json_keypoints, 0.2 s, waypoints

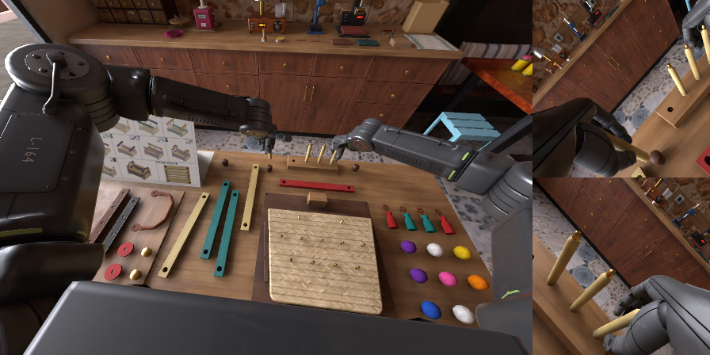R 628 -208 73, 0 -1 -100, 99 14 -1, 24, tips 13 22 104, 18 58 105, 3 59 105, -10 59 102, -23 61 92. L 562 38 151, -1 0 -100, -99 16 0, 6, tips 13 -28 104, 18 -48 106, 3 -45 105, -10 -41 102, -23 -42 92. Base. Camera 128 7 570, 59 6 -80, 10 -99 0
{"right": {"points": [628.3, -206.9, 193.2, 606.0, -210.7, 73.3, 649.6, -204.7, 73.1], "thumb": [12.6, 21.9, 104.0], "index": [17.6, 57.6, 104.9], "middle": [3.5, 59.3, 104.8], "ring": [-10.4, 58.9, 102.3], "little": [-23.3, 60.6, 91.8]}, "left": {"points": [562.8, 38.5, 271.1, 549.6, 40.2, 151.2, 574.8, 36.0, 151.0], "thumb": [13.0, -28.4, 104.4], "index": [17.6, -48.4, 106.0], "middle": [3.4, -44.7, 105.0], "ring": [-10.4, -40.6, 102.4], "little": [-23.3, -41.9, 92.1]}, "base": [0.0, 0.0, 0.000]}

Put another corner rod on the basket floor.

{"right": {"points": [627.3, -207.6, 176.4, 603.9, -211.5, 56.5, 650.1, -205.2, 56.3], "thumb": [12.6, 19.9, 104.0], "index": [17.6, 57.6, 104.7], "middle": [3.5, 59.4, 104.8], "little": [-23.2, 60.9, 91.8]}, "left": {"points": [561.6, 38.3, 271.2, 552.3, 40.2, 151.1, 572.0, 36.9, 151.2], "thumb": [14.0, -34.1, 102.9], "index": [16.9, -42.9, 104.2], "middle": [3.4, -43.4, 104.8], "ring": [-10.4, -41.3, 102.4], "little": [-23.2, -41.9, 92.1]}, "base": [0.2, -0.5, 0.000]}
